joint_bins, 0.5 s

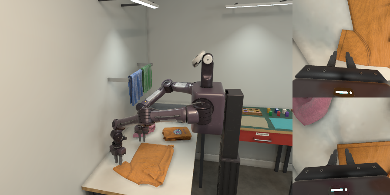R joints 91 27 -122 76 -59 7 51, 544 -185 841, 0 0 -100, -100 0 0, 25. L joints 87 9 -124 47 -61 20 24, 617 146 843, 0 0 -100, -94 35 0, 28. Torso joints 775. Base. Camera 73 1306 1713, 26 -92 -31, -96 -26 -4

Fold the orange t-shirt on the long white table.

120 125 127 121 134 125 126 57 119 124 125 119 134 128 123 66 128 128 128 128
